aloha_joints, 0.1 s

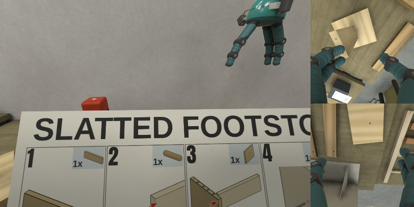R joints 93 61 -62 76 94 -103 115, 544 -281 1063, -1 -2 -100, 20 -98 2, 126, tips 0 -75 145, 12 74 146, -12 74 146. L joints 138 121 -118 125 -78 92 -124, 305 435 1060, 7 0 -100, -89 -46 -7, 61, tips 0 40 145, 12 -39 147, -12 -39 147. Torso joints 477. Base. Head 0 22. Camera 201 0 1068, 93 0 -38, 0 -100 0
[2.414, 2.111, -2.054, 2.179, -1.360, 1.606, -2.169, 0.49, 0.000, 0.040, 0.145, 0.012, -0.039, 0.147, -0.012, -0.039, 0.147, 1.626, 1.068, -1.089, 1.328, 1.634, -1.796, 2.001, 1.00, 0.000, -0.075, 0.145, 0.012, 0.074, 0.146, -0.012, 0.074, 0.146, 0.477, 0.000, 0.000, 0.000, 0.002, 0.385]

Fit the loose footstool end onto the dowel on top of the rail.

[2.413, 2.115, -2.054, 2.178, -1.360, 1.607, -2.173, 0.49, 0.000, 0.039, 0.145, 0.012, -0.039, 0.147, -0.012, -0.039, 0.147, 1.627, 1.068, -1.088, 1.331, 1.634, -1.796, 2.005, 1.00, 0.000, -0.074, 0.145, 0.012, 0.074, 0.146, -0.012, 0.074, 0.146, 0.477, 0.007, -0.019, 0.019, 0.003, 0.385]
